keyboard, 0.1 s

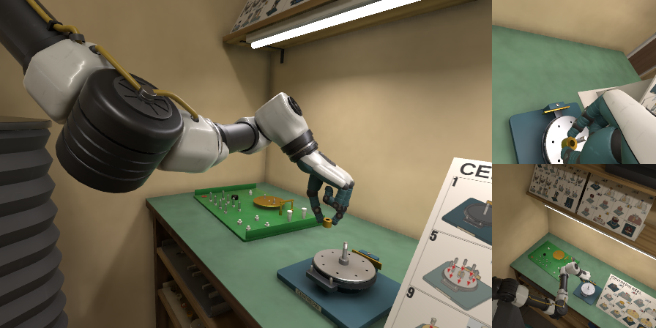R 171 201 518, 0 100 0, 97 0 -24, 5, tips 14 33 124, 16 60 125, 7 45 63, -10 43 56, -22 42 51. Base. Camera 323, 1 19 98, 100 -4 0

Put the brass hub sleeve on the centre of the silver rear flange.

> d6 r1 s12 e3 x5
